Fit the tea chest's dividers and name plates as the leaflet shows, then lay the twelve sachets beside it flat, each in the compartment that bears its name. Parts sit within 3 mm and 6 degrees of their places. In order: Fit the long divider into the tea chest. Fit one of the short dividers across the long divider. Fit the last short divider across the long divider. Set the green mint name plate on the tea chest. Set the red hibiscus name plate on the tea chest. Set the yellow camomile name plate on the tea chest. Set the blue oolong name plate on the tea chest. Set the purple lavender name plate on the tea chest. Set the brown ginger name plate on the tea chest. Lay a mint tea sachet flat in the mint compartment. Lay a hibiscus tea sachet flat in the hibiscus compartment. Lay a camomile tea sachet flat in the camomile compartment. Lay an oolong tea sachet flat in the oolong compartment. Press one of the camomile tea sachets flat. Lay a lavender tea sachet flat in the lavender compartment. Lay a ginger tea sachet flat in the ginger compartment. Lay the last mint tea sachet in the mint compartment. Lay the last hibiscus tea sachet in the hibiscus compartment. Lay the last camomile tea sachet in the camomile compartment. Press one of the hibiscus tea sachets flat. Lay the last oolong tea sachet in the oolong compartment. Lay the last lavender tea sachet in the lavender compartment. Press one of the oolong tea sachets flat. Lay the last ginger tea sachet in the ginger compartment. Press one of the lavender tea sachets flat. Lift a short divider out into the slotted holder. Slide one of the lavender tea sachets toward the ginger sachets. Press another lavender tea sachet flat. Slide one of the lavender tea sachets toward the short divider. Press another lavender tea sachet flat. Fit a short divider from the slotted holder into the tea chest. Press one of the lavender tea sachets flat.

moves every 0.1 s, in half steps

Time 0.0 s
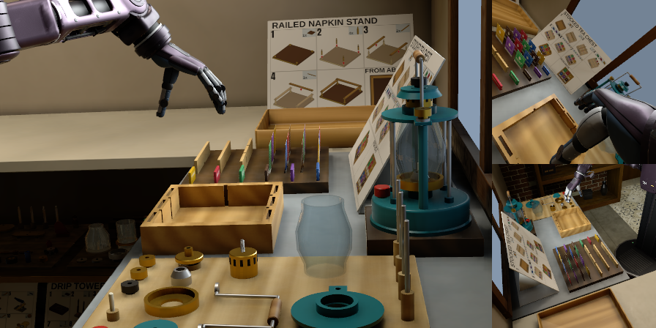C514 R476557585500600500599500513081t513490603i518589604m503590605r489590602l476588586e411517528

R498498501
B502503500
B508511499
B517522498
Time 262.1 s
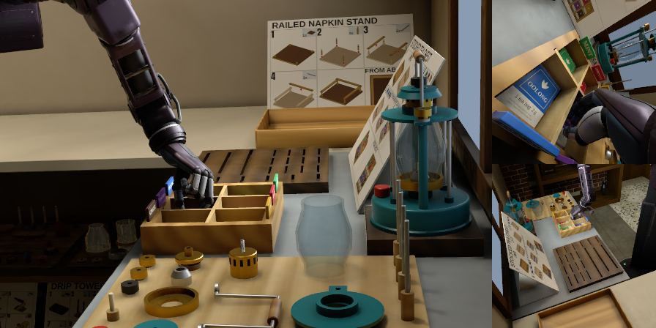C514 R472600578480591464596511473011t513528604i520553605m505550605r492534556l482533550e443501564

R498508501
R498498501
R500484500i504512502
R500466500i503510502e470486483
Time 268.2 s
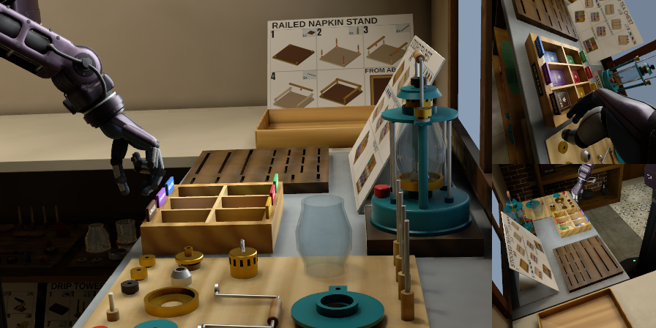C514 R455581552493596475591516538018t513524605i520555606m505554605r492534556l482533550e385496539

R545506521507458500500
R543506522509460499500
R544508524509458499500
R546506523506458498500
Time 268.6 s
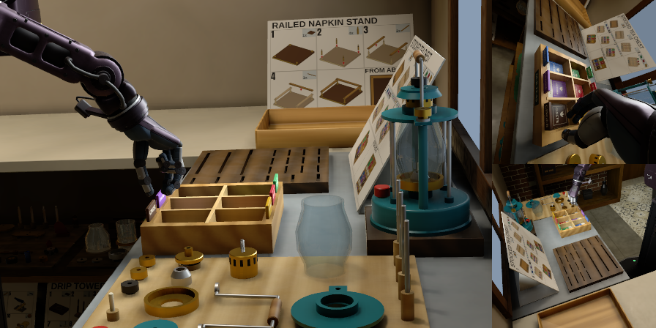C514 R463582556499598478580514559018t513524605i520555606m505554605r492534556l482533550e392501539

R546506523506458498500
R545506521507458500500
R545508521507458500500
R545508521507458500500
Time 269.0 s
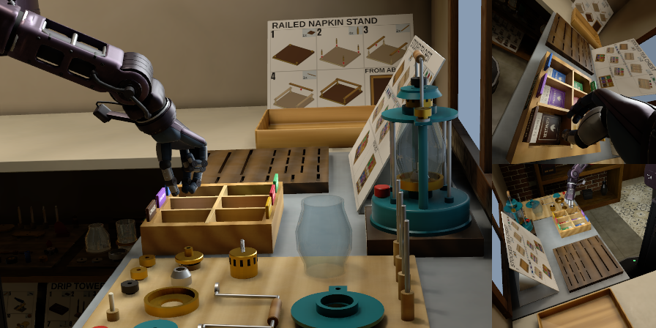C514 R473584560505599484558510581018t513524605i520555606m505554605r492534556l482533550e401507541

R546510523507458500500e561528520
R546510523507458500500e561530525
R546510523506458498500e566532529
R545514521506458498500
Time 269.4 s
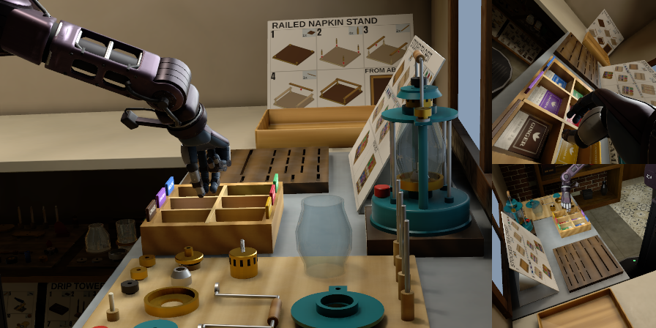C514 R481586564508599491534505594018t513524605i520555606m505554605r492534556l482533550e413513545

R541518519506462498500
R534522516504468500500
R522520512504478500500
R510512508
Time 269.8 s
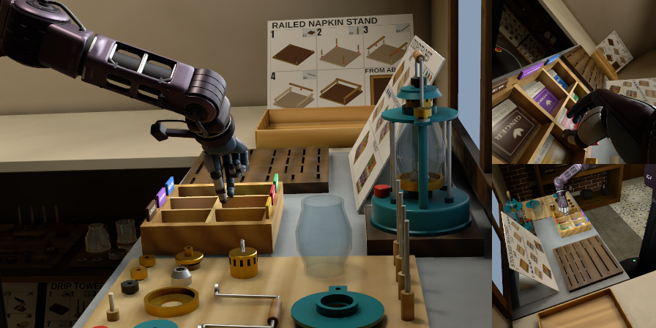C514 R488589567510599497514502599018t513524605i520555606m505554605r492534556l482533550e424520553

hold
hold
hold
hold
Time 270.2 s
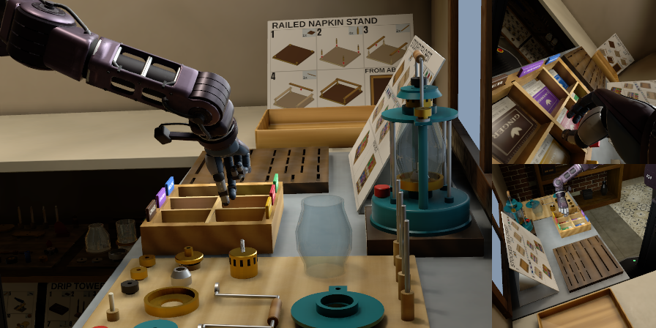C514 R489591568510599498512501599018t513524605i520555606m505554605r492534556l482533550e425520553

hold
R498498501
hold
R497498502
R497498502
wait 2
